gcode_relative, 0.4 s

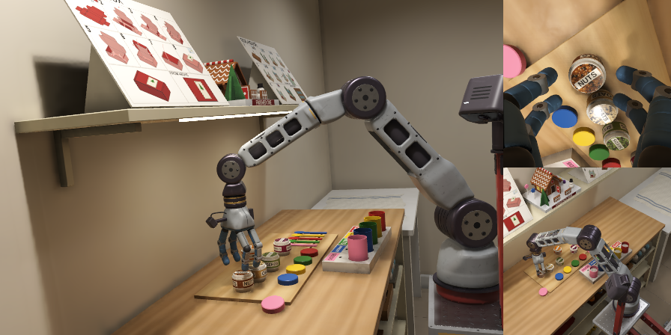R 868 218 90, -1 1 -100, 86 -50 -1, 66, tips 19 -41 146, 18 41 146, -18 40 146, -18 -40 146. Base. Camera 376 1289 467, 37 -92 -11, -93 -37 -9

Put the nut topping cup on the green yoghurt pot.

G91 G1 X0.1 Y0.3 Z-17.9 A0.0 B0.0 C0.0 S58.7
M100 (thumb) 0.0 5.2 0.0
M100 (index) 0.0 -5.3 0.0
M100 (middle) 0.0 -5.2 0.0
M100 (ring) 0.0 5.4 0.0
